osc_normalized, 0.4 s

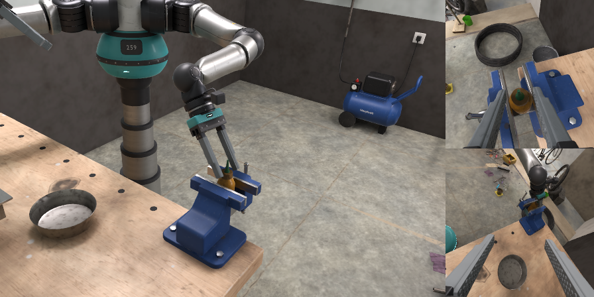R 405 -179 399, 20 74 -64, 92 7 38, 80. L 586 218 158, 53 35 -78, 56 -83 1, 42. Camera 1312 51 647, -84 18 -50, 18 98 6

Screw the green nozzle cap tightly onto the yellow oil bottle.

[0.000, 0.000, 0.000, 0.000, 0.000, 0.000, -1.00, 0.013, -0.006, -0.016, 0.018, 0.012, 0.796, -0.06]
